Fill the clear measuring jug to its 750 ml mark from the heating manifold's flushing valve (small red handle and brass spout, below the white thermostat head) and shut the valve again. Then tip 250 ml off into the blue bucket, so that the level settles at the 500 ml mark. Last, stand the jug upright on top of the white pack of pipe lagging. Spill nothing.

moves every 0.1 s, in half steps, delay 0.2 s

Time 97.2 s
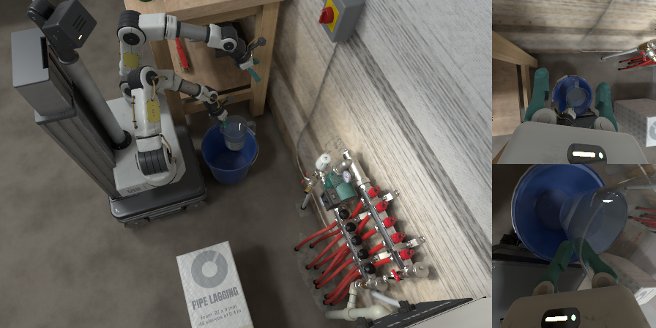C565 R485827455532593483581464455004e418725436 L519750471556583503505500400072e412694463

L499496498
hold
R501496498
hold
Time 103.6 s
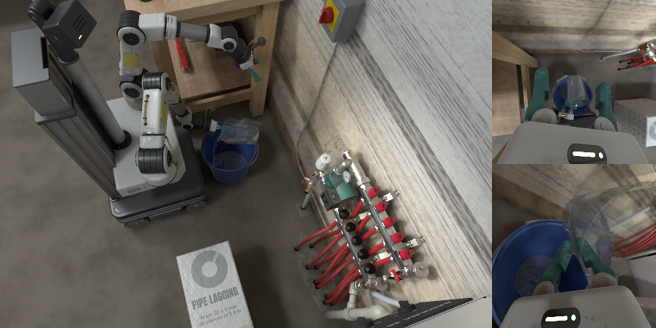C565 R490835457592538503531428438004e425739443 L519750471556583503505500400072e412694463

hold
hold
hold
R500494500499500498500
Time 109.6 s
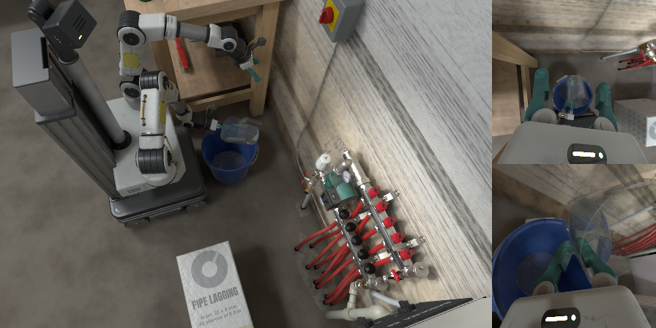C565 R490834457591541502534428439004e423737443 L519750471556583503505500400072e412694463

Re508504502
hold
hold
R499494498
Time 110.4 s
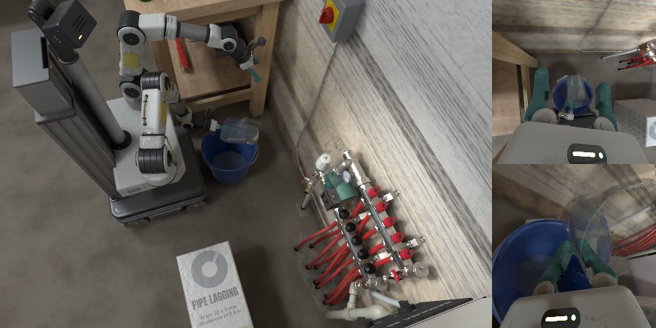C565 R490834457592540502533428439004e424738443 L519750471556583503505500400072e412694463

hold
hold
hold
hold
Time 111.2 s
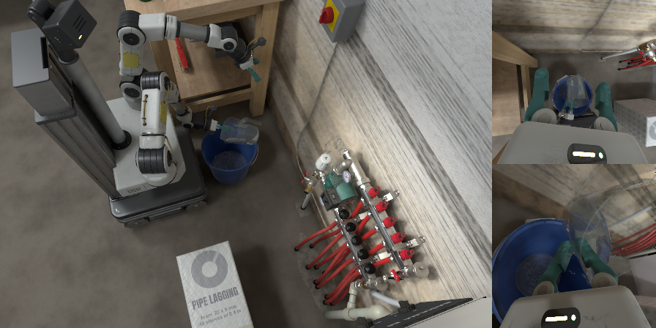C565 R490834456590543502535429439004e424736442 L519750471556583503505500400072e412694463

R498476499488500528500e512446474
R496476499487500531500e528442469
R497476497487502531500e539444466
R495478496487500531500e544450465
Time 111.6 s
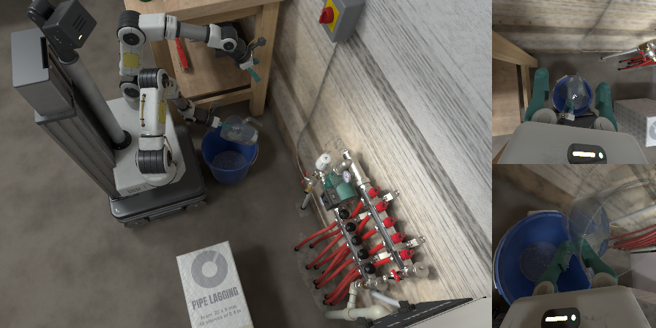C565 R490830456579561498550434444004e427726437 L519750471556583503505500400072e412694463

R492478498486500533500e549458462
R492482498487500531500e550466465
R492484500487500531500e554476466
R490486497487500531500e555482468
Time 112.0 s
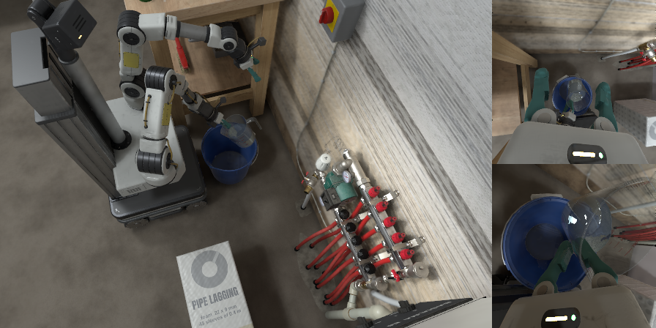C565 R489827456561579492565444449004e437717430 L519750471556583503505500400072e412694463

R490490497488500528500e548490472
R490492497491500524500e540496478
R492494498492500521500e532502484
R492494498491500518500e529502488
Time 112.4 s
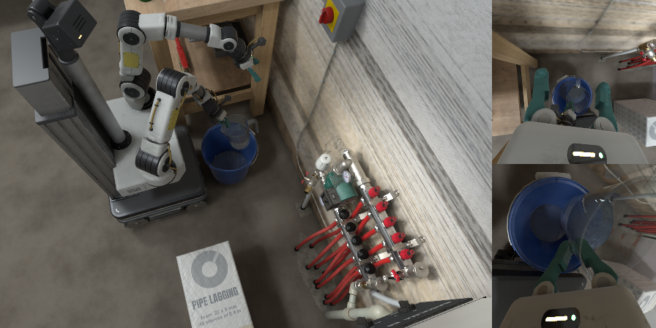C565 R487826455543589486576456453004e447714423 L519750471556583503505500400072e412694463

R494496498492500514500e523506492
R494496498494500513500
R494494500495500509500
hold
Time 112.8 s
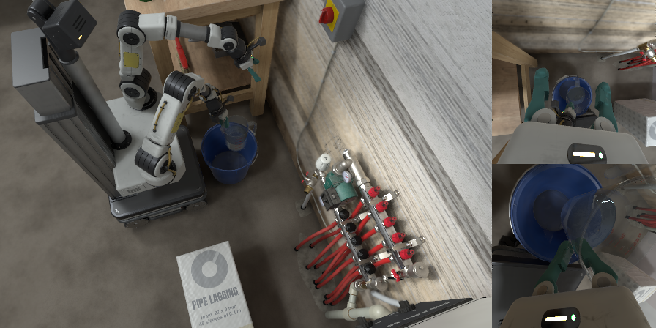C565 R486826455530593482582464454004e453714421 L519750471556583503505500400072e412694463

R498494499498498499500
hold
hold
hold
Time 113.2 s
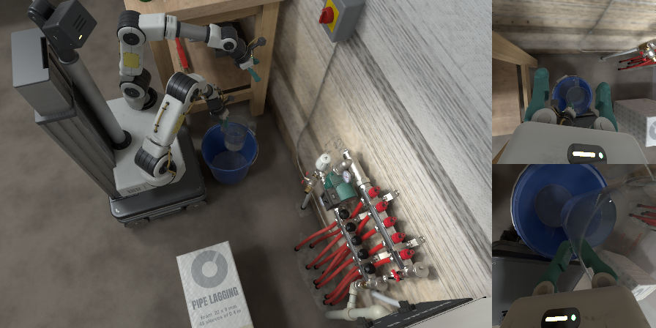C565 R486826455528594481583466455004e454715420 L519750471556583503505500400072e412694463

R502492494499502498500
R505488485
R513482470499504498500
R519476458499506498500
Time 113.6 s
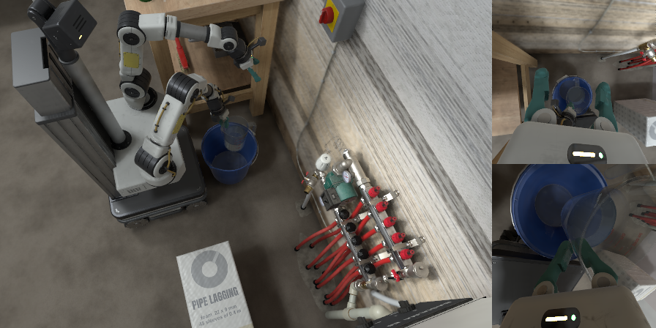C565 R486825454528594481583467455004e454714419 L519750471556583503505500400072e412694463

R528468441499508498500
R532464428497510497500
R536458413497512497500
R538456407497512497500
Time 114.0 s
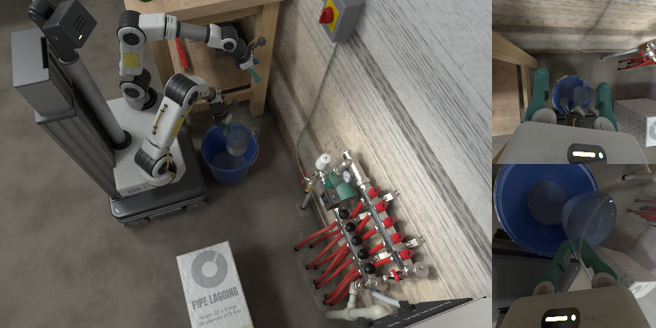C565 R491821443527594480581467451004e454709413 L519750471556583503505500400072e412694463

R537454403497512497500
R534454399497514497500
R530456398499514498500
R528458398497514497500
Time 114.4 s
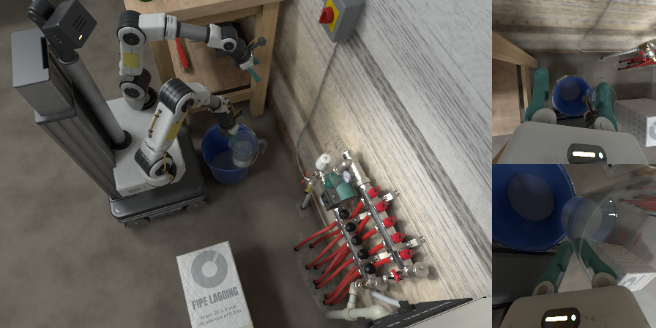C565 R498813425525594477576466445004e452702401 L519750471556583503505500400072e412694463

R525458395497514497500
R521458394497514497500
R515460394497514497500
R511462393497514497500
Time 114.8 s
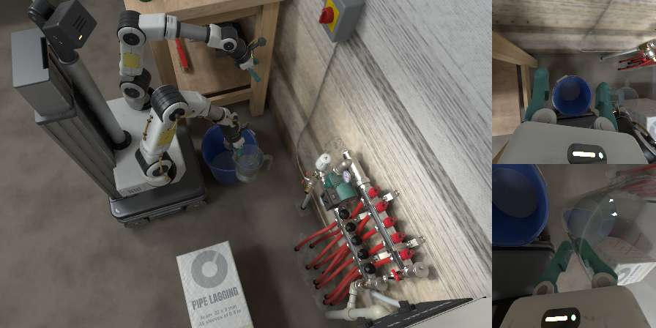C565 R503806404523594475571466438004e447697391 L519750471556583503505500400072e412694463

R506464393496514499500
R505466391496514499500
R501468392496516499500
R497468391497516497500
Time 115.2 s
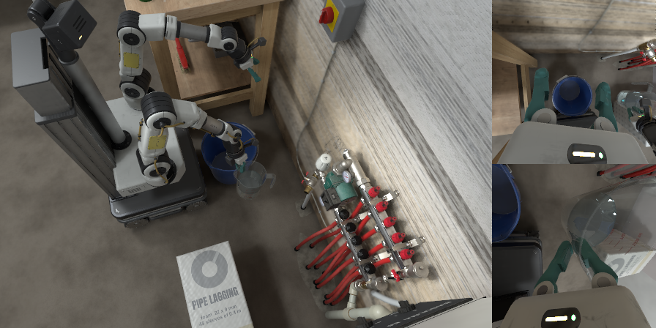C565 R504800383520594472565466432004e441694384 L519750471556583503505500400072e412694463

R490470393497514497500
R484472391497514497500
R480474390497516497500
R478476391496516499500
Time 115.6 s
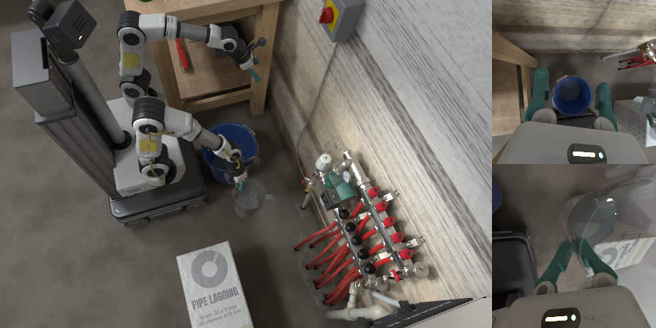C565 R503795361518594470557465426004e435693379 L519750471556583503505500400072e412694463

R473478392496514499500
R470480395496514499500
R465482394497514497500
R461484393497514497500
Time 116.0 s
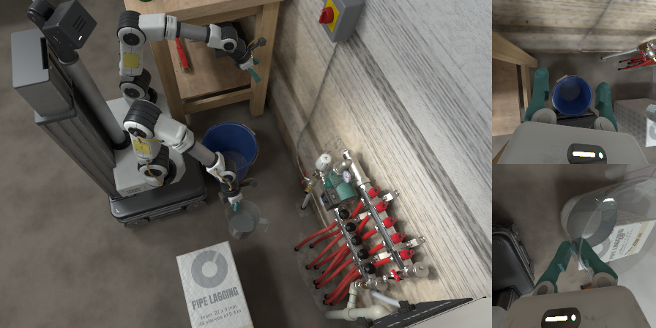C565 R497792340515594469550465420004e433693376 L519750471556583503505500400072e412694463

R458486396496514499500
R453488397494514498500
R450490400494514498500
R448492401496514499500
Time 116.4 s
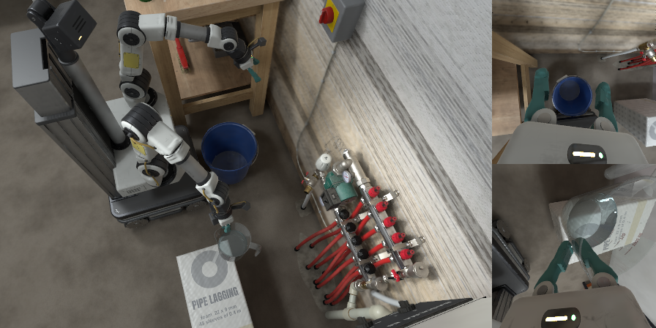C565 R489791320513594467542465416004e433693373 L519750471556583503505500400072e412694463

R447492405496514499500
R450494414494512498500
R456494429494510498500
R466494444496508499500
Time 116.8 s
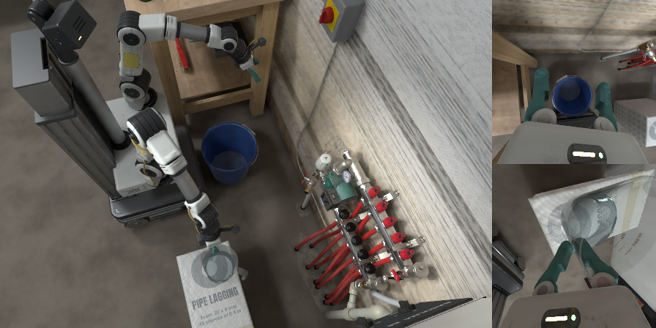C565 R478791302510593466534465413004e437694370 L519750470556583503505500400072e412694463

R478494460
R486494475496502501500
R493492488
R495494496496502499500
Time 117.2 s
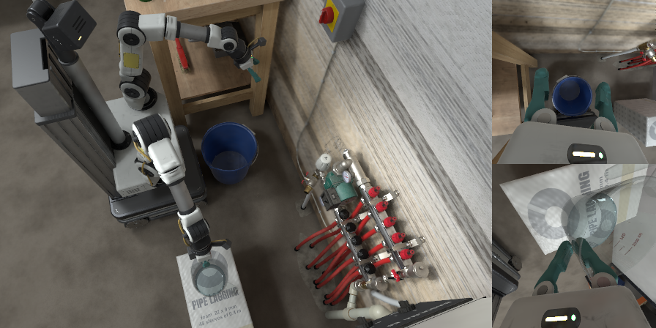C565 R474791293509593465531464412004e440695367 L519749470556583503505500400072e412694463

R498494499
hold
R500494500496500501500
hold
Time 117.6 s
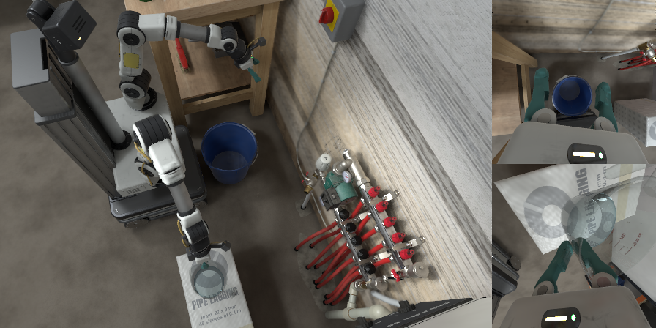C565 R473791293508593465530464412004e440695367 L519750471556583503505500400072e412694463

hold
hold
hold
hold
